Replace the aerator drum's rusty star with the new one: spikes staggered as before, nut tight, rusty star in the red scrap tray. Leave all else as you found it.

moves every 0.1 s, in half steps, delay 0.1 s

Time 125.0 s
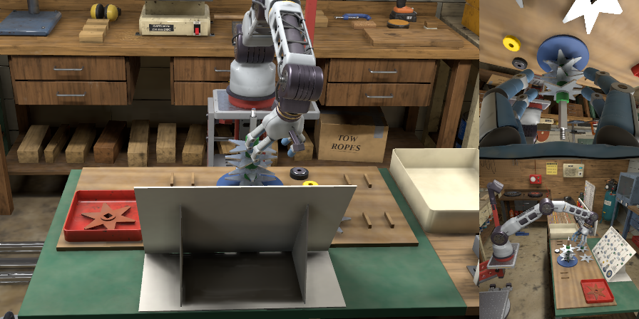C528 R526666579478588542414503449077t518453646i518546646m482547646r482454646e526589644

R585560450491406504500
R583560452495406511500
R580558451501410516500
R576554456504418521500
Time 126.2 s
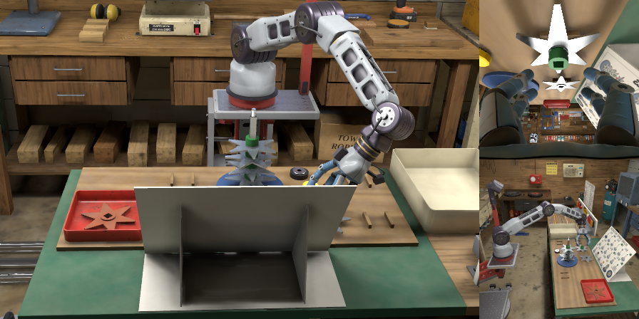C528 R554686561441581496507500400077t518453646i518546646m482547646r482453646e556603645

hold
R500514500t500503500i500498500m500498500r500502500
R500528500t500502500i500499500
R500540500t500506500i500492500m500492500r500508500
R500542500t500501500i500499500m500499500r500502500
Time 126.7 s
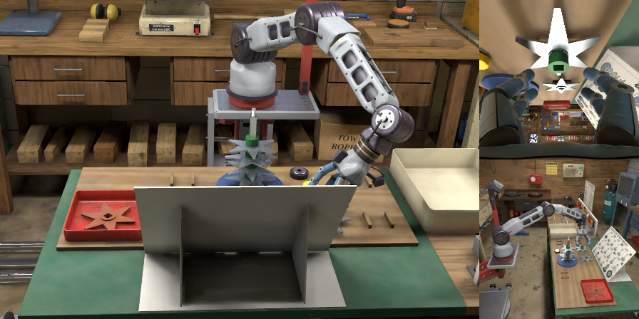C528 R554688561441581496507500400074t518455646i518546646m482546646r482454646e556604644

R500538500t500502500i500498500m500498500r500503500
R500528500r500499500
R501516502i500499500
R500512500
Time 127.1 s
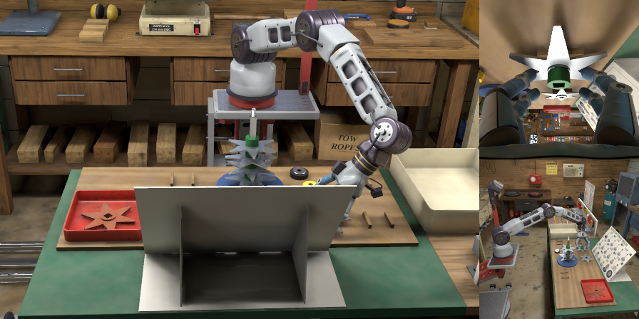C528 R554696561441581496507500400069t518457646i518543646m482543646r482458646e556608643

R500504500
hold
hold
Rt500504500i500496500m500496500r500504500
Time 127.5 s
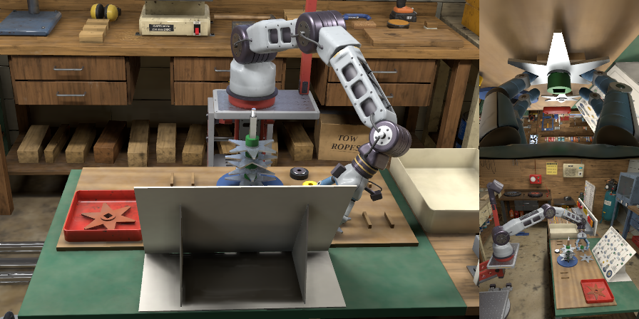C528 R554697561441581496507500400068t518458646i518542647m482542646r482458646e557608642

Rt500505500i500495500m500495500r500505500
Rt500505500i500495500m500495500r500505500
Rt500502500
Rt500508499i500488499m500490499r500510499
Rt500514498i500480497m500483497r500517497
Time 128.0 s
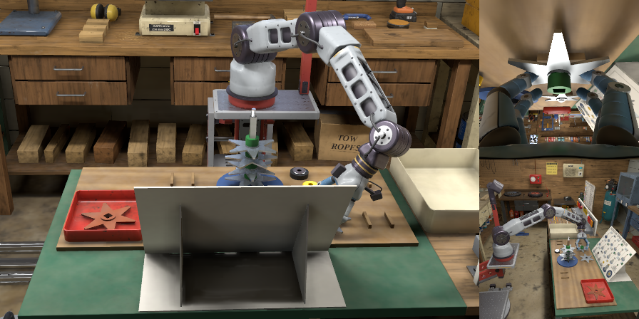C528 R554697561441581496507500400064t518460646i518540647m482538646r482462646e557608642

Rt500515498i500478496m500482497r500518497
Rt500518497i500476495m500484496r500516496
Rt500519497i500475495r500509498
Rt500518497m500495499
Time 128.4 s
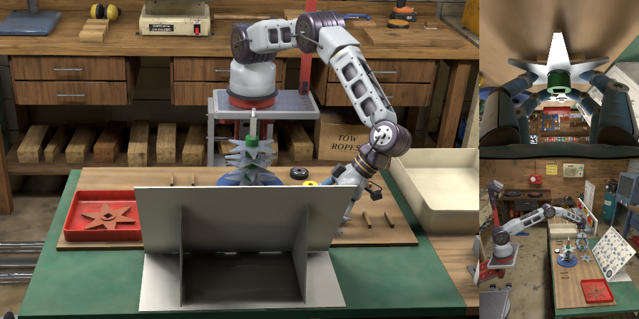C528 R554697561441581496507500400060t518462646i518538647m482519643r482480643e556608642

Rm500499500r500501500
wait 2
R500492500
R500484500
R500474500
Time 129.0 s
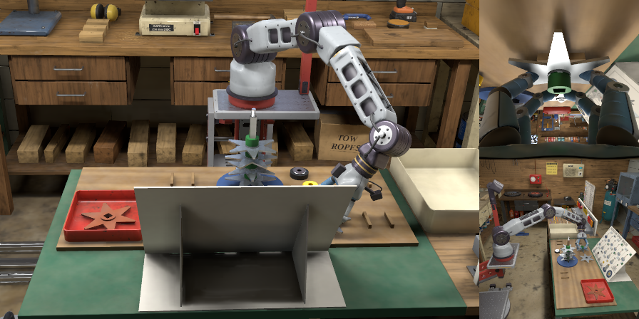C528 R554697561441581496507500400060t518462646i518538647m482515642r482485642e556608643

R502470499
R502458499
R500446500
R494428506
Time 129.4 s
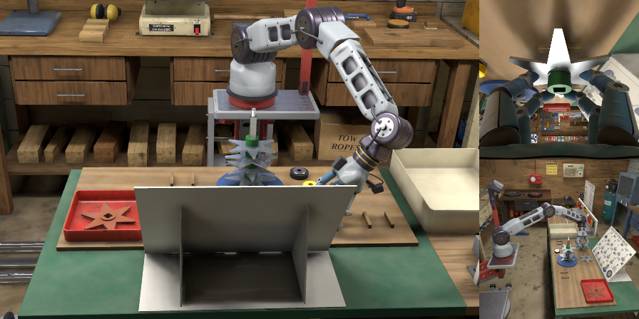C528 R554691561441581496507500400059t518463647i518538647m482515642r482485642e556605644

R486418512
R470410527
R456410539
R447410547
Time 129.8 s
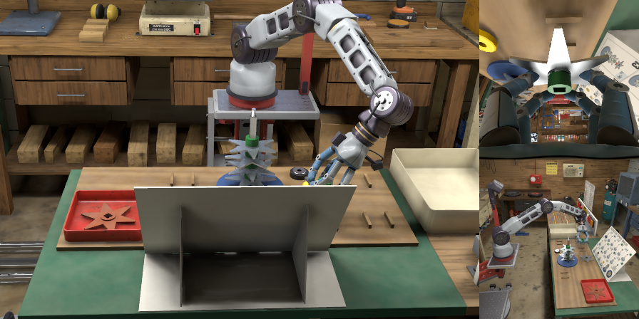C528 R551675563441581496507500400059t518463647i518538647m482515642r482485642e553594648

R446412548
R444412549
R445410551500500500500
R446412548
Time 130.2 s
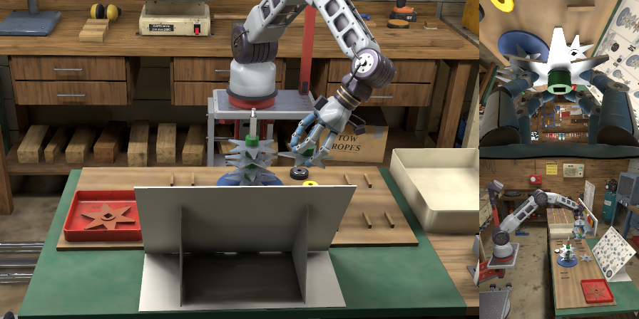C528 R540657573441581496507500400059t518463647i518538647m482515642r482485642e545575659

R444414549
R439426556
R431438563500500500500
R428464565
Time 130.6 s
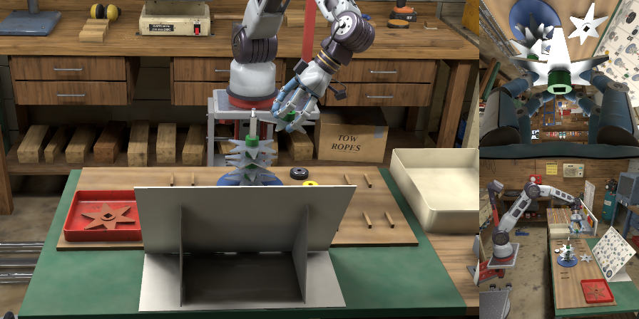C528 R526639586441581495507500400059t518463647i518538647m482515642r482485642e534558676

R430484564
R442502553
R456510539
R476514521
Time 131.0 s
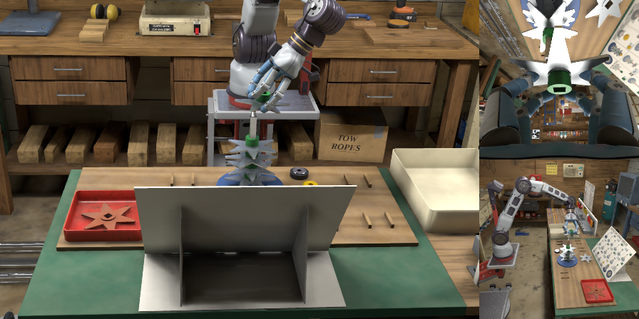C528 R513636597441581495507499400059t518463647i518538647m482515642r482485642e529551685

R488510511
R496504505
hold
R500500500
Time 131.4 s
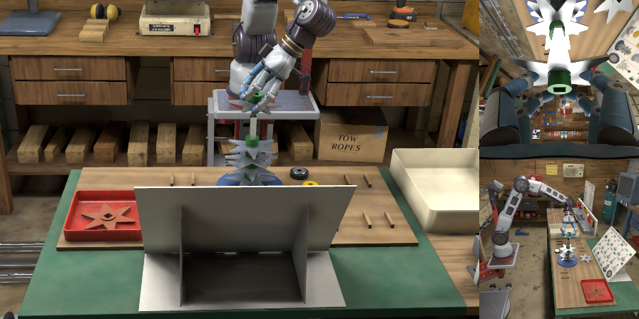C528 R510638600441581495507500400059t518463647i518538647m482515642r482485642e527550687

hold
hold
hold
R503506501
R504516502
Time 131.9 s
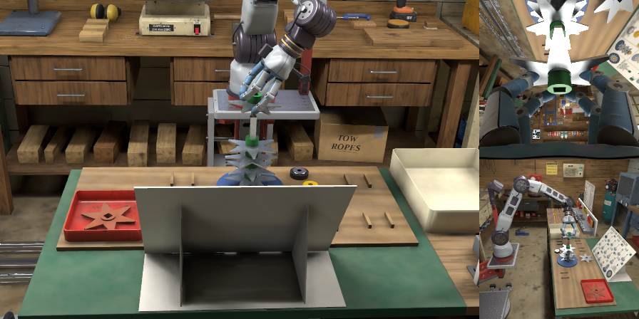C528 R510638600441581496507500400059t518463647i518538647m482515642r482485642e527550687

R504524502
R501528502
R500530500
R500528500
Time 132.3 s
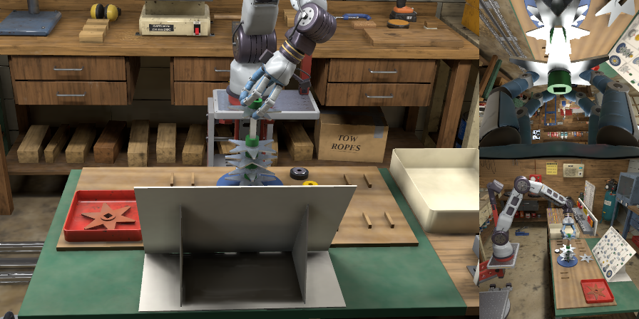C528 R510643600441581496507500400059t518463647i518538647m482515642r482485642e528551686

R498528501
R498530501
R500538500
R503544501
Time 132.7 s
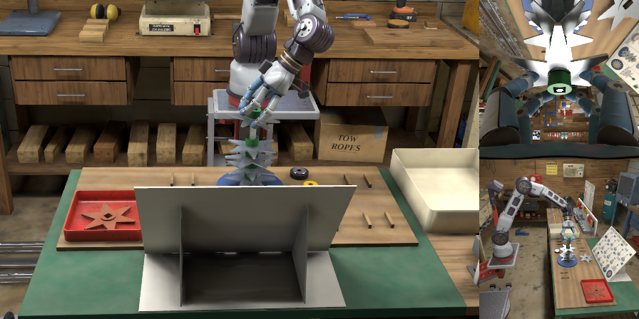C528 R510649600441581495507500400059t518463647i518538647m482515642r482485642e528553683

R503544501
R503536501
R503524501
R503514501
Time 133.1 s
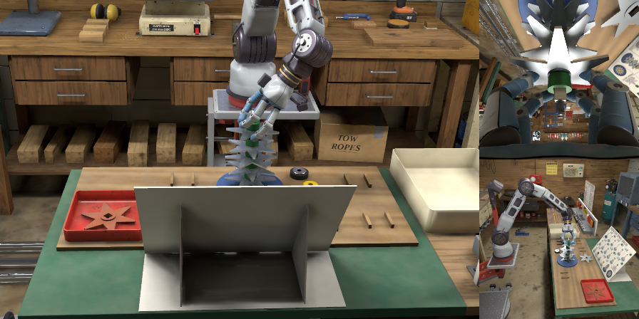C528 R510658600441581496507500400059t518463647i518538647m482515642r482485642e529555679

hold
R502502499t500513498i500481497
Rt500504499i500493499
Rt500499500i500501500
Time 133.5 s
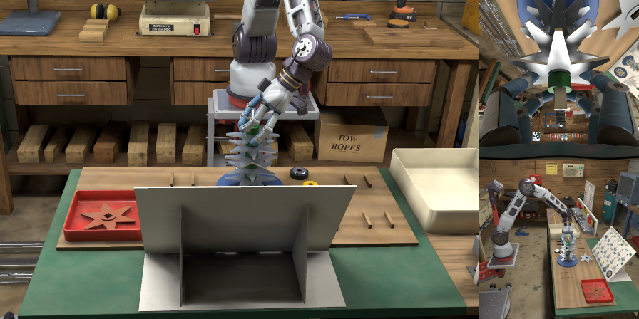C528 R510660600441581495507500400059t518463647i518538647m482515642r482485642e529555678

Rm500501500r500499500
Ri500501500m500502500r500498500
Rt500499500
Rt500498500i500502500m500504500r500496500
Rt500494500i500506500m500511502r500489502
